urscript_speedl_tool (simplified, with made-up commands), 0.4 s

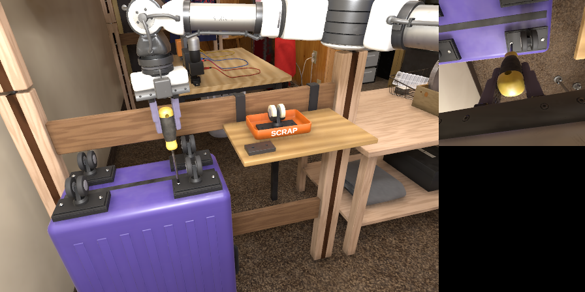R -132 255 572, 1 100 0, 95 -1 31, 32. Base. Camera 1101, -3 48 87, 100 7 0

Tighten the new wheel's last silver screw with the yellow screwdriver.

speedl(in_tool([0.006, -0.009, 0.000, 0.00, 0.00, 2.20]), a=5)
rq_move(200)
set_base([0.000, 0.000, 0.000])
